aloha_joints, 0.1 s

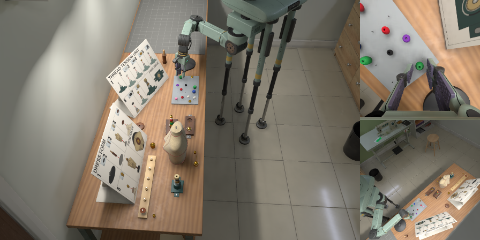R joints 90 90 -72 130 -83 96 33, 580 -152 46, 15 2 -99, 12 -99 0, 32. Torso joints 569. Base. Camera 1595 1052 1360, -42 -51 -75, -76 66 -2
[1.577, 1.578, -1.265, 2.269, -1.449, 1.673, 0.584, 0.27, 0.569, 0.000, 0.000, 0.000]

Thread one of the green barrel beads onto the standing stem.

[1.579, 1.553, -1.299, 2.284, -1.488, 1.662, 0.587, 0.27, 0.570, 0.000, 0.000, 0.000]
